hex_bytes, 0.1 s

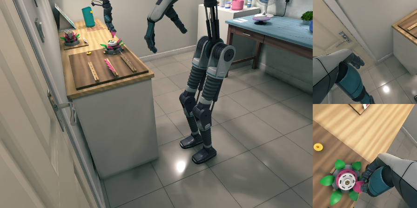R -373 425 1710, 38 76 -53, -25 63 73, 0, tips 21 48 153, 34 68 154, 9 65 155. L 27 250 822, 27 96 12, 87 -29 39, 119, tips 22 14 152, 30 -130 154, 6 -130 154. Base. Camera 1398, -4 56 83, 100 7 0

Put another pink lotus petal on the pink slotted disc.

7EA8728217ED842847FFF7E87FA7FD800800800800800800800800800800800800000800800800800800800800800800800800800
